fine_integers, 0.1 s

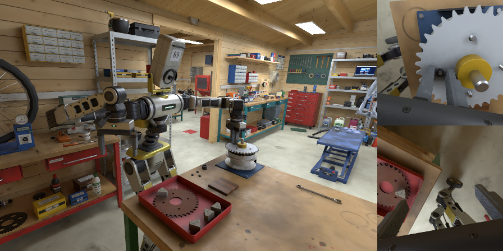R 239 -437 212, 0 0 -100, -86 -51 0, 110. L 451 162 134, 0 0 -100, 89 -45 0, 19. Base. Camera 826 -851 500, -54 80 -26, 82 57 3
23893,-43714,21161,-27295,15490,-44,10978,45111,16190,13407,-26725,-16496,41,1928,0,0,0

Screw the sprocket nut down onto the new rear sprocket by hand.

23895,-43715,21146,-27296,15489,-43,10978,45117,16192,13395,-21711,-22701,44,1928,0,0,-1
